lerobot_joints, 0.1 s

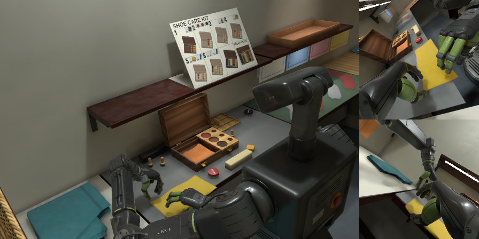R joints 37 10 -89 110 -39 -72 77, 403 140 38, 62 28 -73, 66 31 68, 52, tips 15 13 124, 24 80 126, 7 81 125, -10 40 66, -21 39 60. L joints 53 36 -44 82 87 -82 -51, 514 162 58, -2 -2 -100, -12 99 -1, 30, tips 15 -24 125, 24 -69 125, 6 -70 125, -10 -40 66, -22 -39 60. Torso joints 375. Base. Camera -331 658 913, 69 -54 -48, -64 -77 -6
{"right_j1.pos": 37.0, "right_j2.pos": 10.1, "right_j3.pos": -88.6, "right_j4.pos": 109.9, "right_j5.pos": -38.9, "right_j6.pos": -72.1, "right_j7.pos": 77.3, "right_grip.pos": 54, "right_thumb_x.pos": 14.9, "right_thumb_y.pos": 13.3, "right_thumb_z.pos": 124.2, "right_index_x.pos": 23.9, "right_index_y.pos": 80.3, "right_index_z.pos": 125.6, "right_middle_x.pos": 6.6, "right_middle_y.pos": 80.5, "right_middle_z.pos": 125.4, "right_ring_x.pos": -9.8, "right_ring_y.pos": 40.4, "right_ring_z.pos": 65.9, "right_little_x.pos": -21.0, "right_little_y.pos": 39.0, "right_little_z.pos": 59.6, "left_j1.pos": 53.4, "left_j2.pos": 36.1, "left_j3.pos": -44.0, "left_j4.pos": 82.0, "left_j5.pos": 87.4, "left_j6.pos": -82.4, "left_j7.pos": -51.1, "left_grip.pos": 32, "left_thumb_x.pos": 15.0, "left_thumb_y.pos": -24.1, "left_thumb_z.pos": 124.7, "left_index_x.pos": 24.1, "left_index_y.pos": -69.4, "left_index_z.pos": 125.5, "left_middle_x.pos": 6.3, "left_middle_y.pos": -69.5, "left_middle_z.pos": 125.4, "left_ring_x.pos": -9.9, "left_ring_y.pos": -40.2, "left_ring_z.pos": 66.1, "left_little_x.pos": -21.5, "left_little_y.pos": -38.8, "left_little_z.pos": 59.7, "t1.pos": 375.1, "forward.pos": 0.0, "left.pos": 0.0, "turn_left.pos": 0.0}

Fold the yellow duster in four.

{"right_j1.pos": 36.6, "right_j2.pos": 9.8, "right_j3.pos": -90.4, "right_j4.pos": 105.7, "right_j5.pos": -42.2, "right_j6.pos": -69.6, "right_j7.pos": 81.6, "right_grip.pos": 54, "right_thumb_x.pos": 14.9, "right_thumb_y.pos": 13.3, "right_thumb_z.pos": 124.2, "right_index_x.pos": 23.9, "right_index_y.pos": 80.3, "right_index_z.pos": 125.6, "right_middle_x.pos": 6.6, "right_middle_y.pos": 80.6, "right_middle_z.pos": 125.4, "right_ring_x.pos": -9.8, "right_ring_y.pos": 40.5, "right_ring_z.pos": 65.5, "right_little_x.pos": -21.2, "right_little_y.pos": 39.1, "right_little_z.pos": 59.4, "left_j1.pos": 52.6, "left_j2.pos": 35.2, "left_j3.pos": -44.3, "left_j4.pos": 79.9, "left_j5.pos": 88.3, "left_j6.pos": -82.5, "left_j7.pos": -56.1, "left_grip.pos": 32, "left_thumb_x.pos": 14.7, "left_thumb_y.pos": -24.6, "left_thumb_z.pos": 124.7, "left_index_x.pos": 24.4, "left_index_y.pos": -68.6, "left_index_z.pos": 125.8, "left_middle_x.pos": 6.2, "left_middle_y.pos": -68.7, "left_middle_z.pos": 125.6, "left_ring_x.pos": -9.9, "left_ring_y.pos": -40.2, "left_ring_z.pos": 65.3, "left_little_x.pos": -21.4, "left_little_y.pos": -38.9, "left_little_z.pos": 59.8, "t1.pos": 374.7, "forward.pos": 0.0, "left.pos": 0.1, "turn_left.pos": 0.0}
